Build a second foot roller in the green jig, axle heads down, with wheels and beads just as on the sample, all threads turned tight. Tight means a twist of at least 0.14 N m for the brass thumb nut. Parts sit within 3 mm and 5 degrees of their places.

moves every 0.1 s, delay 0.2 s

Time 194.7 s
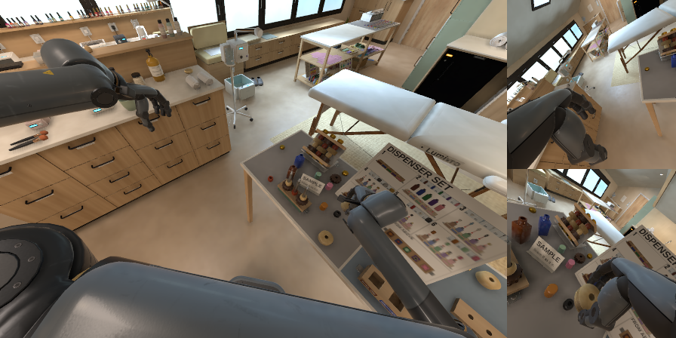C552 R590642322500600499552501586046t517516624i526578625m506579625r485573621e599608217 L425582366500600501473501404062t516493624i527414625m506414624r484414621e379524261

R481468529500497500500
R475475524500497500500
R468481519500497500500
R459488514500496500500e491501530
R453493510501496500500e488502527
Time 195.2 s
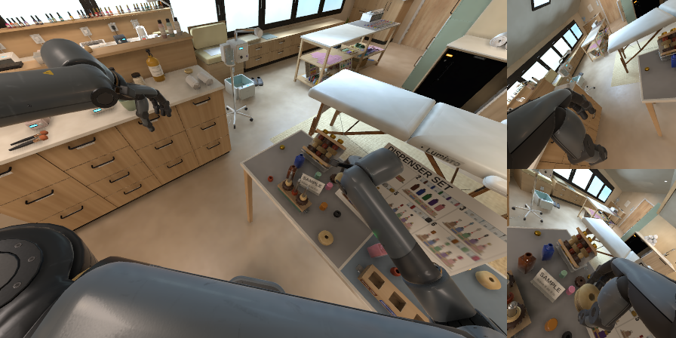C552 R578625339500600499547501588046t517516624i526578625m506579625r485573621e597609239 L425582366500600501473501404062t516493624i527414625m506414624r484414621e379524261

R450497507501496500500e483504524
R452500505500496500500e481504522
R467508503e486504511
R484516501500499501500e494504500
R495513500e499502496
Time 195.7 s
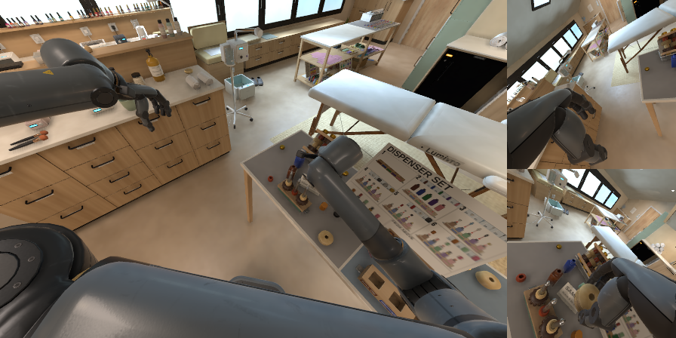C552 R555623344501600500541500591046t517516624i526578625m506579625r485573621e590611251 L425582366500600501473501404062t516493624i527414625m506414624r484414621e379524261

hold
hold
hold
hold
hold
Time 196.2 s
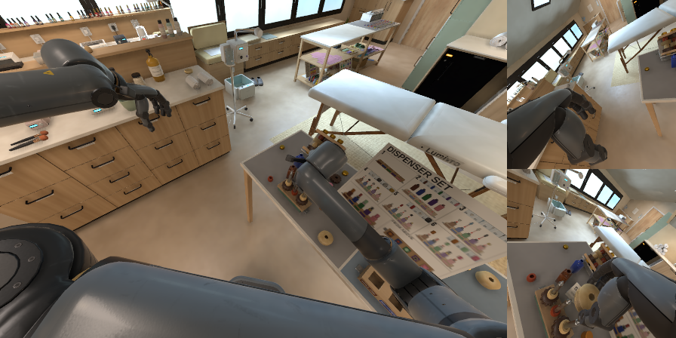C552 R552628344500600500540501591046t517516624i526578625m506579625r485573621e589611250 L425582366500600501473501404062t516493624i527414625m506414624r484414621e379524261

hold
Rt502514498
hold
hold
R497503501
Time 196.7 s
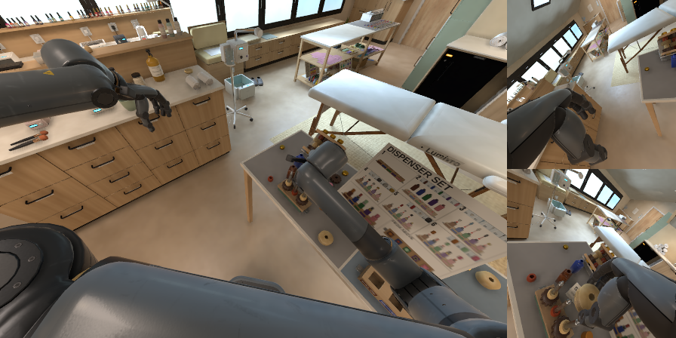C552 R553628344500600500540501591046t517516624i526578625m506579625r485573621e589611250 L425582366500600501473501404062t516493624i527414625m506414624r484414621e379524261

R494507502
R490512503
R488515503
R491514502
R497511501
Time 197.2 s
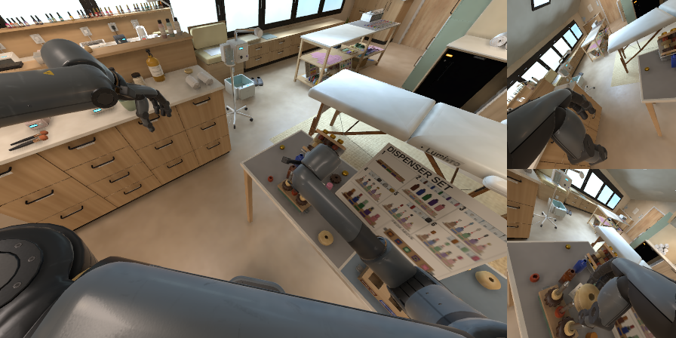C552 R548633345500600499541501591046t517516624i526578625m506579625r485573621e587612251 L425582366500600501473501404062t516493624i527414625m506414624r484414621e379524261

R500510499
R500510499
R500512500
R500516500
R500524500
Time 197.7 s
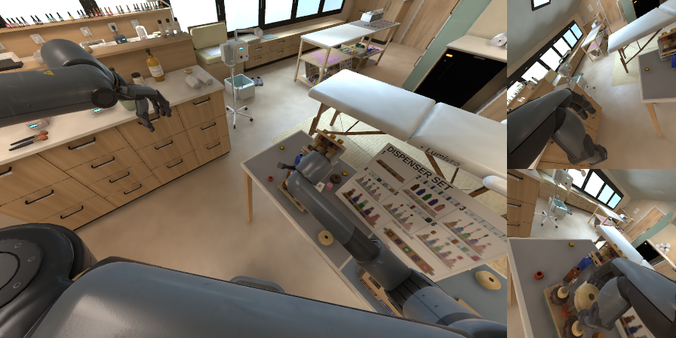C552 R548639345500600499540501591046t517516624i526578625m506579625r485573621e586613249 L425582366500600501473501404062t516493624i527414625m506414624r484414621e379524261

R500532500
R500534499
R500533499
R500525499e501501496
R501516500
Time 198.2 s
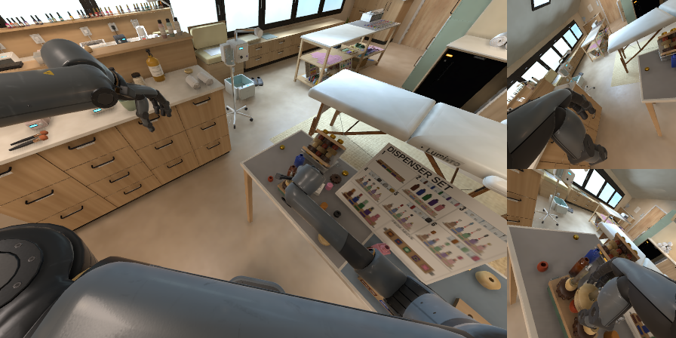C552 R548655345500600499540501591046t517516624i526578625m506579625r485573621e585615245 L425582366500600501473501404062t516493624i527414625m506414624r484414621e379524261

R501507500
hold
hold
R500500500t501510499i500494500m500496500
Rt500503500i500498500m500499500
Rt500499500i500501500m500501500r500501500
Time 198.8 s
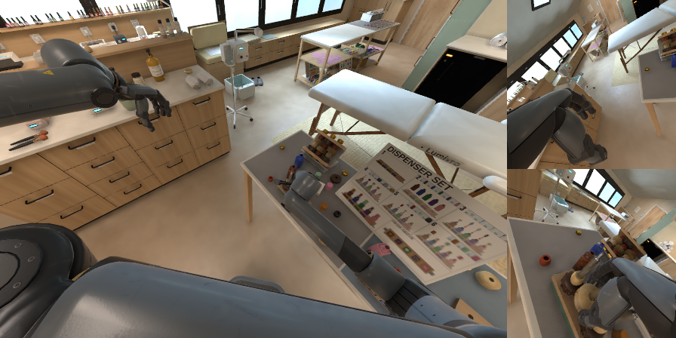C552 R548660345500600499540501591046t517516624i526578625m506579625r485573621e585615245 L425582366500600501473501404062t516493624i527414625m506414624r484414621e379524261

Rt500499500i500501500r500502500
Rt500498500i500502500m500502500r500503500
Rt500498500i500502500m500502500r500503500
Rt500494500i501505500m500506500r499507500
Rt500494500i501505500r499510500
Rm500503500
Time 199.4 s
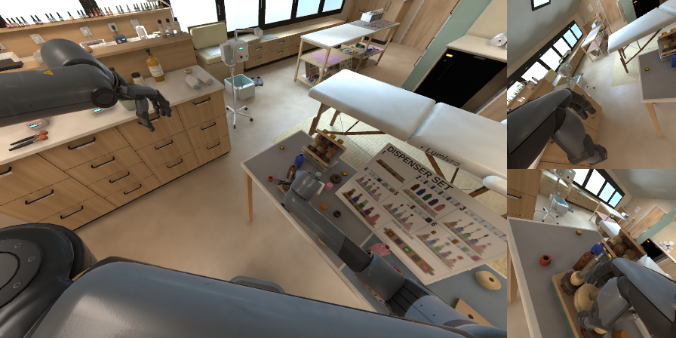C552 R548660345500600500540501591054t517512624i527582625m506583625r485577621e585615245 L425582366500600501473501404062t516493624i527414625m506414624r484414621e379524261

hold
R500499500 L501500500t501496500i500503500m500503500r500502500
R500493500 L505504502t501493500i500505500m500505500r500505500
R500485500 L511509505500502500500
R500472500 L521517510500504500500t500495500i500505500m500505500r500505500
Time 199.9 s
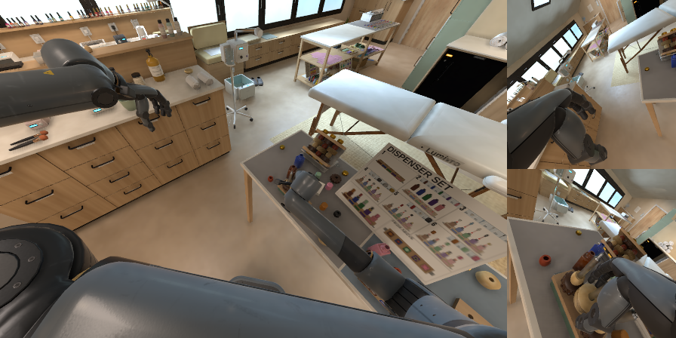C552 R548657345500600500540500591062t517507624i527585625m506586625r484586621e585615245 L426584367500600501473501404055t517488624i527417625m506417624r484417621e379524262

R500461501 L530524515500505500500t500496500i500505500m500505500r500505500
R500455501 L535529518500505500500t500498500i500502500m500501500
R502454501500499500500e505493513 L537530519500506499500i500502500m500501500
R513458503500498500500 L537530518500506499500t500499500i500502500
R527465505499498500500 L538530517500506500500t500493500i500505500m500503500
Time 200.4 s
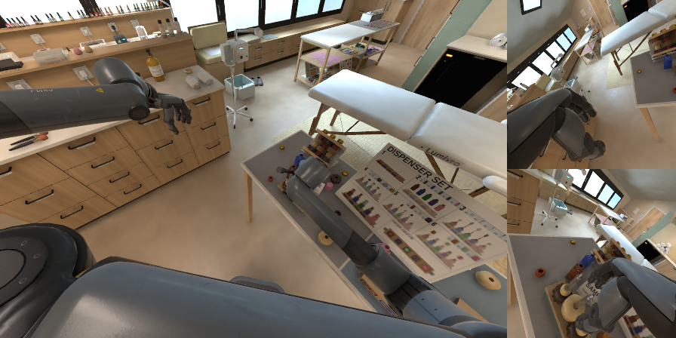C552 R548637345500600500540500592062t517507624i527585625m506586625r484586621e587613249 L442596374501600500465500406046t517484624i526422625m506421624r485422621e382530278

R538470507499497500500 L539531515501506500500t500499500i500501500m500501500
R545474508500496500500 L539530514501506500500m500501500
R548476509500495500500 L538529511501506500500
R548475508500495500500 L539529508501506500500i500499500
R546474507500496500500 L538529504501506499500
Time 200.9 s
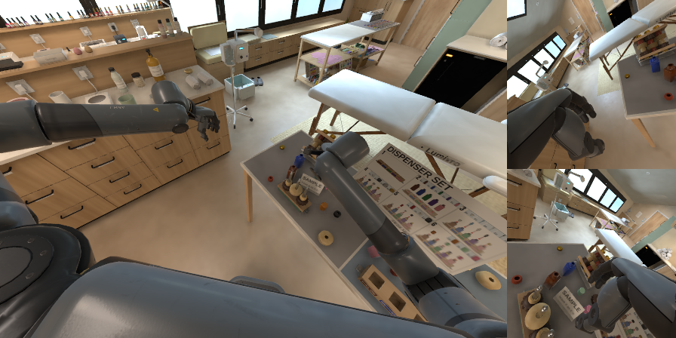C552 R571620349499600499533501595062t517507624i527585625m506586625r484586621e596607250 L465614382500600500453500412043t517483624i526424625m506423624r485423621e390541297

R545474504500496500500e521483497 L538530502500506499500
R543473499501495500500 L539529499500506500500
R542472493501495500500 L540529495501506500500
R539472486500495499500 L540528492501506500500
R536471481500495499500 L540528490500506500500
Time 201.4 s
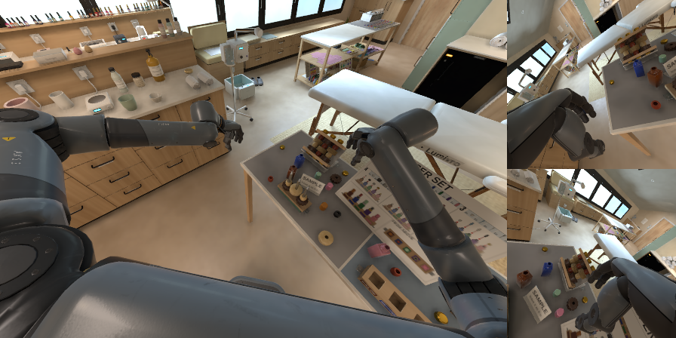C552 R593607349499600500525500597062t517507624i527585625m506586625r484586621e607598247 L484629382501600499444500417043t517483624i526423625m506423624r485423621e402554309

R533470476500495500500 L540528488500505499500e524522512
R531469472500495500500 L540528487501505499500e525522510
R530469471499495500500 L540529486501506500500
R528472473499495500500 L540529486500506500500
R520479479500496500500 L540528486500506499500
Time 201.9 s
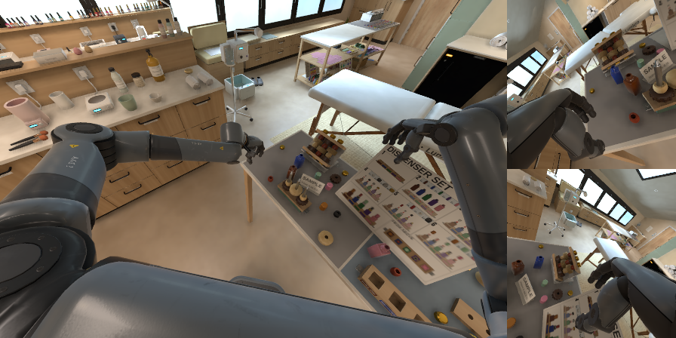C552 R613588334499600500514500599062t517507624i527585625m506586625r484586621e614593238 L509647375501600499435500424043t517483624i526423625m506423624r485423621e416567315

R512487487 L537528487501505499500
R506494494499499500500 L524527492501503500500
L511525496500502500500
L503515499
hold
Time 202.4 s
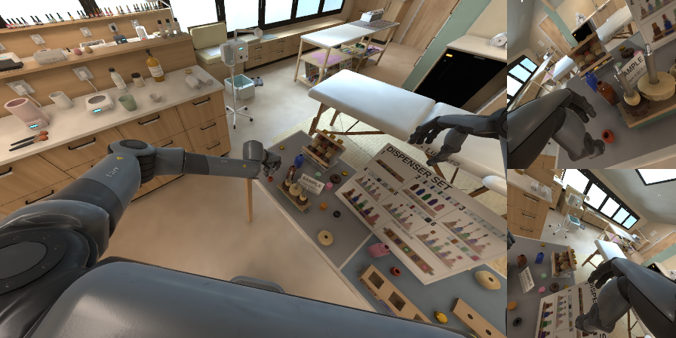C552 R618583329499600500510500599062t517507624i527585625m506586625r484586621e615591235 L522660370501600499430500429043t517483624i526423625m506423624r485423621e430579316

R499500500
hold
hold
hold
hold
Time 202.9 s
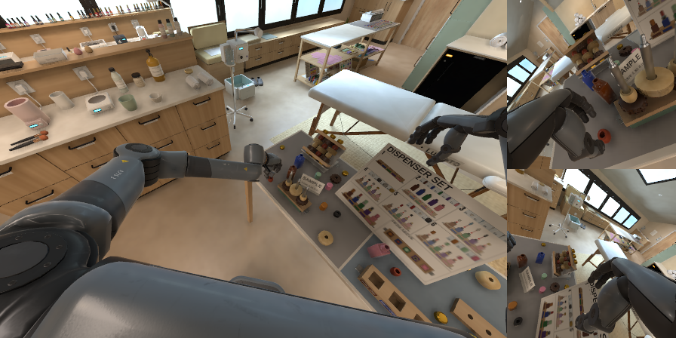C552 R617584329499600500511500599062t517507624i527585625m506586625r484586621e615591235 L523662370501600499429500429043t517483624i526423625m506423624r485423621e430579315

L500507500e503501501
L500515500
L501521500
L501523500
L500518500
L500511500
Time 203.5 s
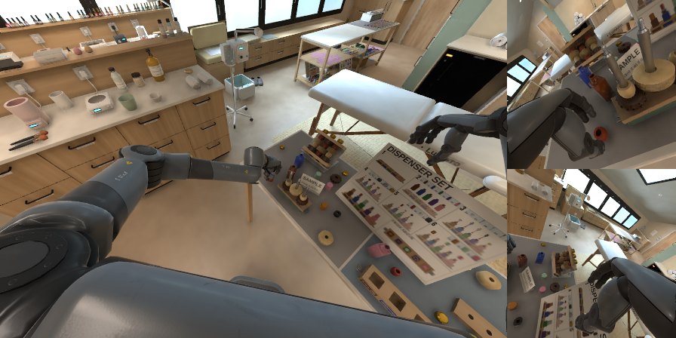C552 R617583329499600500511500599062t517507624i527585625m506586625r484586621e615591235 L523669370501600499430500429043t517483624i526423625m506423624r485423621e434583314

hold
L500501500
hold
Lt500497500i500503500m500502500r500503500
Lt500492500i499509500m500508500r501509500
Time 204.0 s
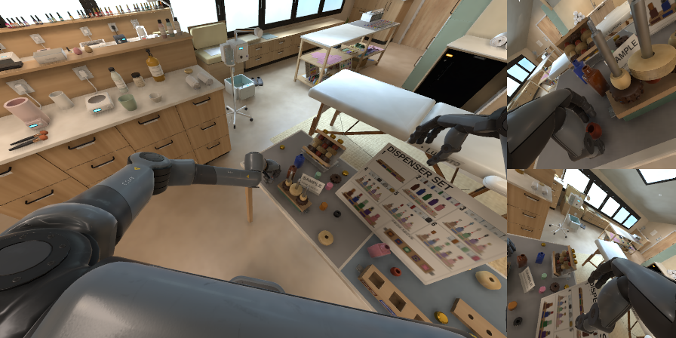C552 R617583329499600500511500599062t517507624i527585625m506586625r484586621e615591235 L523673371501600499430500429043t517483624i526423625m506423624r485423621e435585313

Lt500488500i499512500m500512500r501513500
Lt500489500i499512500m500512500r501513500
Lt500490500i499506500m500510500r501506499
Lt500501500i500501500m500499500r500505499
Lt500496498i500502499m500499499
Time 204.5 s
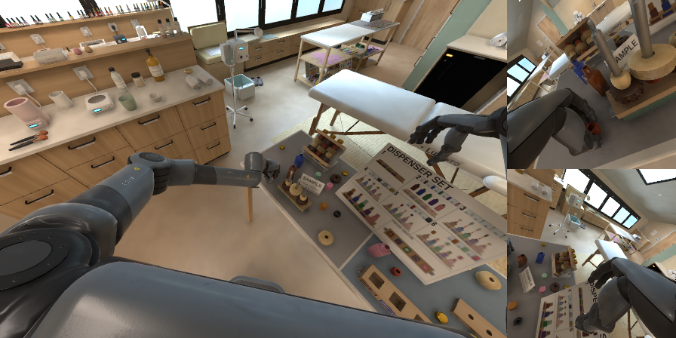C552 R617583329499600500511500599062t517507624i527585625m506586625r484586621e615591235 L523673371501600499430500429022t517473624i525435625m506435625r486437621e435585313

Lt501492497i500505498m500501498
Lt501490497i500506498m500503499
Lt501493498i500505498
Lt501494499i500505499r500501500
hold
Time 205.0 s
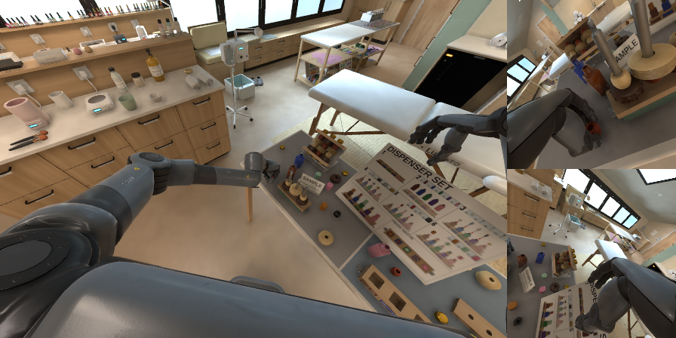C552 R617583329499600500511500599062t517507624i527585625m506586625r484586621e615591235 L523673371501600499430500429021t517472623i525435624m506434624r486440620e435585313

hold
L500490500
L500479499
L502467498
L505457496500501500500e488474509
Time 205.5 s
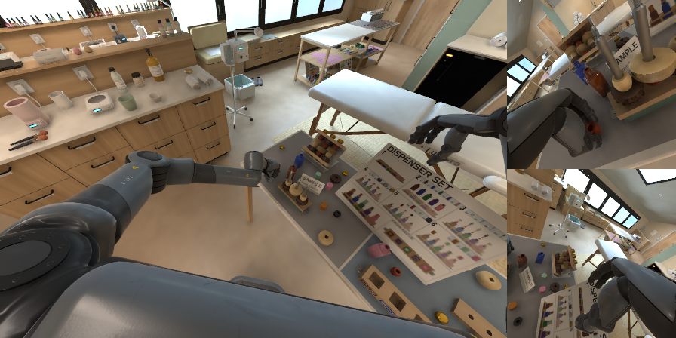C552 R617583329499600500511500599062t517507624i527585625m506586625r484586621e615591235 L523668370501600499430500429021t517473623i525436625m506434624r486440620e433583314

L509450492e490470510
L511449489500502500500t501492498e492471509
L512448489500503500500t501491498i500506499m500503499
L512449489t501490498
L513448488499502501500i499507498m500504499r500501500
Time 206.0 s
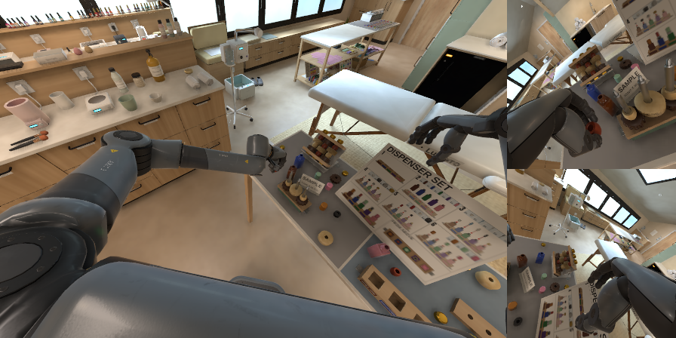C552 R617584329499600500511500599062t517507624i527585625m506586625r484586621e615591235 L528640365502600500427501431021t517473623i525436625m506434624r486440620e427569319

L513449488499503501500t502490498e502472507
L516459485499504500500e505476506
L520472481500504500500
L527494475500505500500
L530511472500505500500
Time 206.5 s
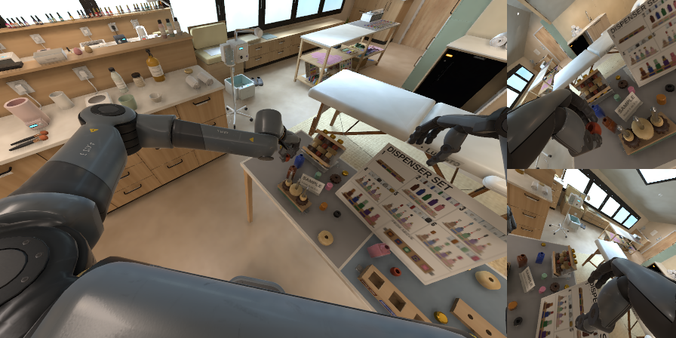C552 R617583329499600500511500599062t517507624i527585625m506586625r484586621e615591235 L537619356501600500423501436021t517473623i525436625m506435624r486441620e429557322

L522522480499504500500
L511523490
L503515496
hold
L499500500
